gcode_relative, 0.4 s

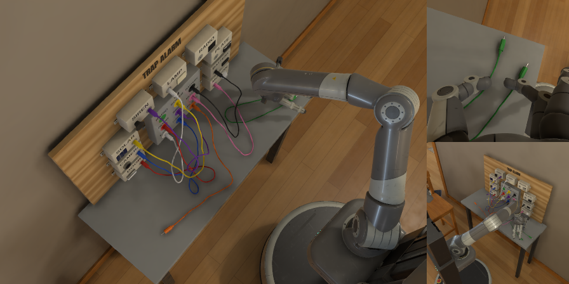R 626 -182 40, 6 -44 -90, -94 -32 9, 22, tips 0 -24 158, 30 125 157, 0 22 160, -30 125 157. Base. Camera 234 574 1490, 26 -28 -92, -70 -71 3

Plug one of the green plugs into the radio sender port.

G91 G1 X6.0 Y-32.9 Z0.4 A-21.2 B-4.2 C-1.4 S22.3
